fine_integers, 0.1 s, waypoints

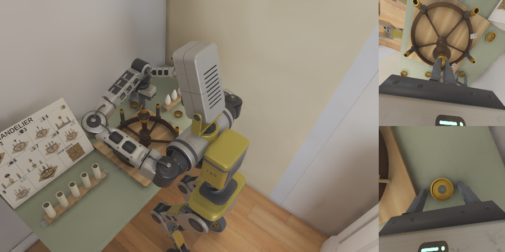R 621 -169 18, 9 47 -88, 98 -17 1, 76. L 370 1 282, 0 0 -100, 98 20 0, 7. Base. Camera -284 627 1147, 36 -57 -74, -79 -61 8
62092,-16862,1828,-21222,-17830,-5508,7600,37035,84,28216,19879,24308,-41,738,0,0,0

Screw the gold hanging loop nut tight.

62201,-16887,1731,-21222,-17825,-5503,7600,37156,-74,28216,19700,24455,-39,3840,3,-39,-4
